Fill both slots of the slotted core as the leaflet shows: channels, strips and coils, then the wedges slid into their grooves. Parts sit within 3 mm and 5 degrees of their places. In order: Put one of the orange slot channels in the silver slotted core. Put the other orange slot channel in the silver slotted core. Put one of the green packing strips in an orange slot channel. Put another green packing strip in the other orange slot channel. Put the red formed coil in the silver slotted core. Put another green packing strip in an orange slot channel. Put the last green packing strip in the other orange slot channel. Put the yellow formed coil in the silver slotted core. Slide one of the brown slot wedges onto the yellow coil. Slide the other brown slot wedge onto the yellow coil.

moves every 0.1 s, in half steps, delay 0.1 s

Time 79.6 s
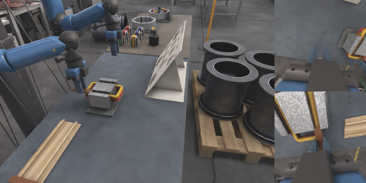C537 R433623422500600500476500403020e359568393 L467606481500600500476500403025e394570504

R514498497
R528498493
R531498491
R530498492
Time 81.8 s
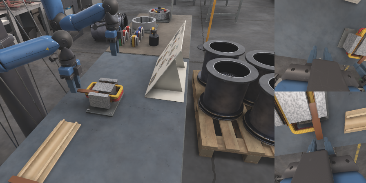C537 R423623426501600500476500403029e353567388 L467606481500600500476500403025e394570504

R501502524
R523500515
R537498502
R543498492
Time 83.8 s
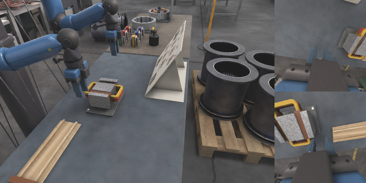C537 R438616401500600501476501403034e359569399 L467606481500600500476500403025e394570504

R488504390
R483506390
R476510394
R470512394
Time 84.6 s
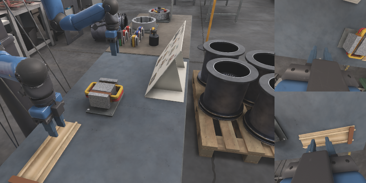C537 R425621355500600502476502403034e366569407 L467606481500600500476500403025e394570504

R445522407
R441528409
R441534413
R444538423
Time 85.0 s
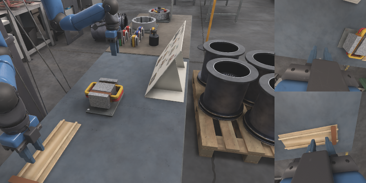C537 R412627335501600501476501403034e372570404 L467606481500600500476500403025e394570504

R459540444
R476538465
R489522483
R497506495
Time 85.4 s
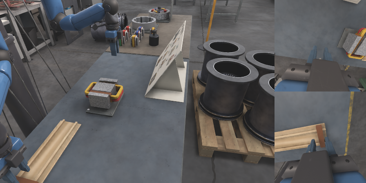C537 R406634327500600501476501403034e374570399 L467606481500600500476500403025e394570504

hold
hold
hold
R500514500
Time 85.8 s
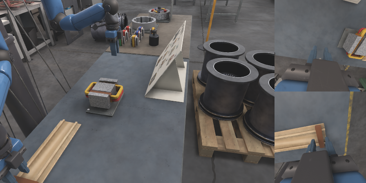C537 R406634327500600500476500403034e374570400 L467606481500600500476500403025e394570504

R500528500
R500530500
R500524500
R500514500
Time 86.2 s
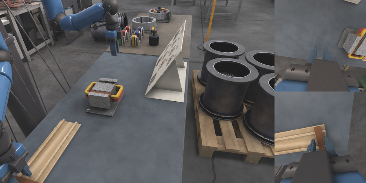C537 R406640327500600500476500403034e375570399 L467606481500600500476500403025e394570504

hold
hold
R498500501500500500466
hold
hold
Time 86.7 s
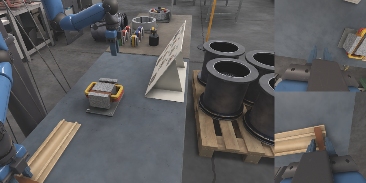C537 R406641327500600500476500403026e375570399 L467606481500600500476500403025e394570504

hold
hold
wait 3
R504478503
R509458509
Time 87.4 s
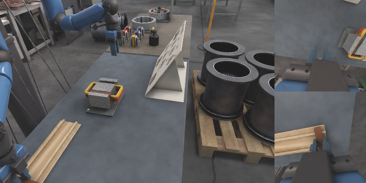C537 R406640327500600501476501403020e374570399 L467606481500600500476500403025e394570504

R522452531
R539454552500500500500
R550460569
R556466577
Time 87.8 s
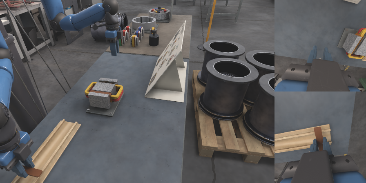C537 R413630335500600500475500403020e371570405 L467606481500600500476500403025e394570504

R556470582
R555474584
R552478586
R549480590
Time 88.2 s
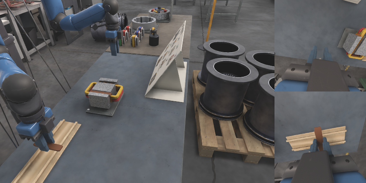C537 R425623353500600499476499403020e365569407 L467606481500600500476500403025e394570504

R544480592
R540482594
R533484598
R527486600
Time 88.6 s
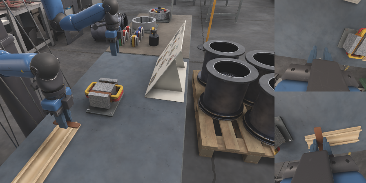C537 R434619374500600499476499403020e361569404 L467606481500600500476500403025e394570504

R521486601
R515488602
R507490604
R502492604
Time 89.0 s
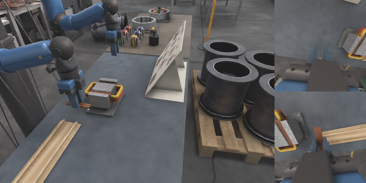C537 R438616396500600499476499403020e359569399 L467606481500600500476500403025e394570504

R495494603
R492496605
R487500605
R484506602
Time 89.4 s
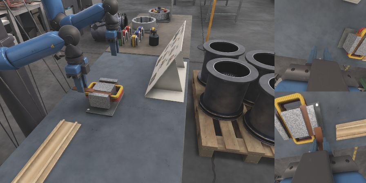C537 R437615419500600499476499403020e363569395 L467606481500600500476500403025e394570504

R482512598
R483516591
R488524566
R497528539
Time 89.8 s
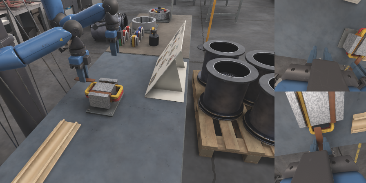C537 R433618440500600499476499403020e368570395 L467606481500600500476500403025e394570504

R508524516
R516516501
R513508496
hold
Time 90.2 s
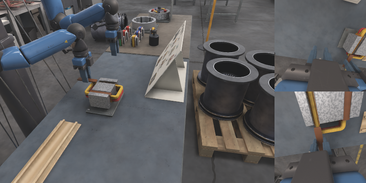C537 R435623442500600500475500403020e370570396 L467606481500600500476500403025e394570504

hold
hold
R500500500
R503500501
R508500498
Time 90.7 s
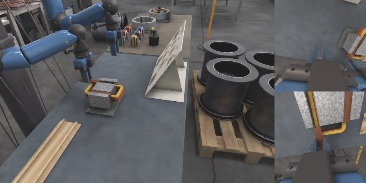C537 R436623442500600500476500403020e370570396 L467606481500600500476500403025e394570504

R513500496
hold
hold
hold
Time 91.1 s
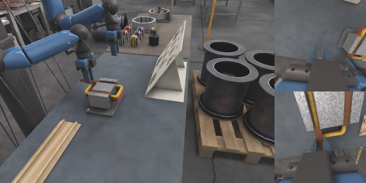C537 R438623442500600500476500403020e371570397 L467606481500600500476500403025e394570504

R514498497
R528500493
R532500493
R528500493
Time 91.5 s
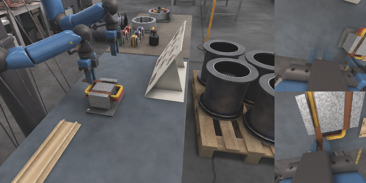C537 R442623441500600500475500403020e374570399 L467606481500600500476500403025e394570504

R516498496
hold
hold
R500500500500500500510
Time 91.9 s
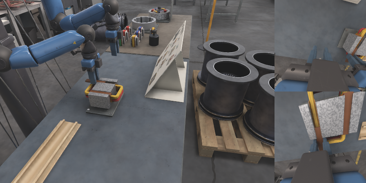C537 R445623440500600500476500403020e376570400 L467606481500600500476500403025e394570504

R500500500500500500509
hold
hold
hold
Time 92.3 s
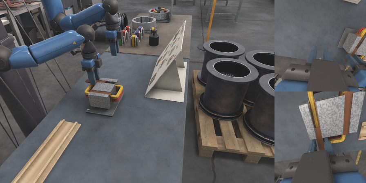C537 R445623440500600500476500403029e376570400 L467606481500600500476500403025e394570504

hold
R474500506
R446500513
R430498517
R428498518
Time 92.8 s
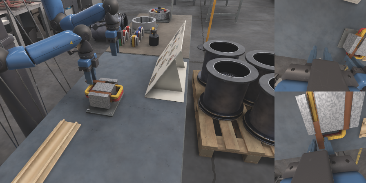C537 R437623442500600500476500403029e370570396 L467606481500600500476500403025e394570504

R447500524
R473502527
R501500524
R523500515
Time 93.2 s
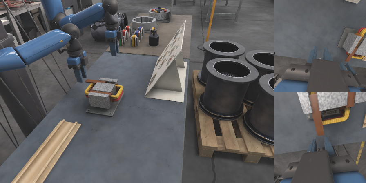C537 R427623447500600500476500403029e368570393 L467606481500600500476500403025e394570504

R537500502
R543498492
R547498488
R547498488
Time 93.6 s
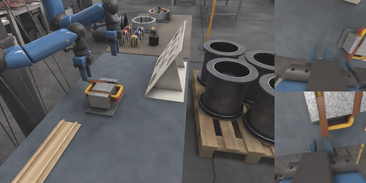C537 R436623447500600500475500403029e374570399 L467606481500600500476500403025e394570504

R546500488
R540500491
R524498495
hold
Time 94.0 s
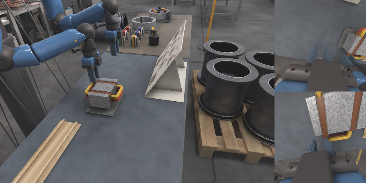C537 R445623445500600500475500403029e378570402 L467606481500600500476500403025e394570504

hold
hold
R492484502499500498540
R484468499500500500540
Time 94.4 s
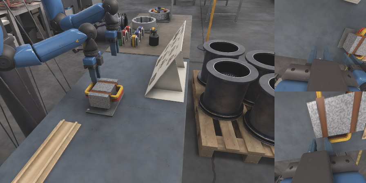C537 R445622445500600500476500403029e378570402 L467606481500600500476500403025e394570504

R475458486500500500540
R466454468500500500540
R455456449500500500540
R448462441500500500540
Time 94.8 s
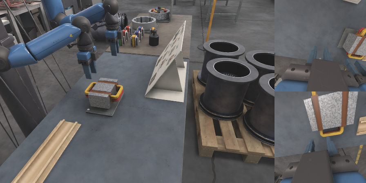C537 R440614442500600500476500403051e374570399 L467606481500600500476500403025e394570504

R455472449498500501529
R466482463
R481492480
hold
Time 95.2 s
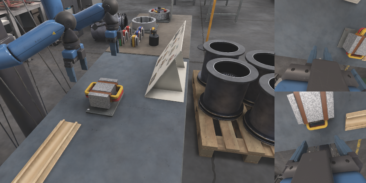C537 R430607430500600500476500403094e362569392 L467606481500600500476500403025e394570504

R500500500
hold
hold
hold
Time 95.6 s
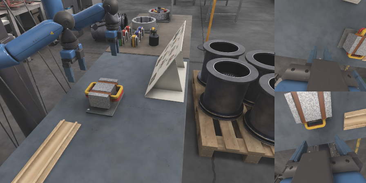C537 R430607430500600500476500403094e362569392 L467606481500600500476500403025e394570504

hold
hold
hold
hold
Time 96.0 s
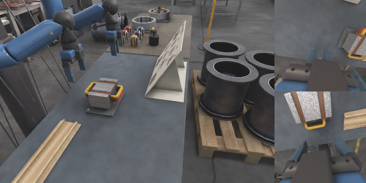C537 R430607430500600500476500403094e362569392 L467606481500600500476500403025e394570504

hold
hold
hold
hold
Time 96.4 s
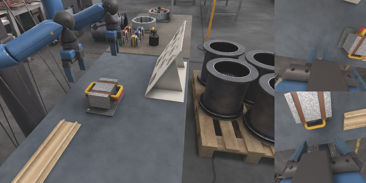C537 R430607430500600500476500403094e362569392 L467606481500600500476500403025e394570504

done
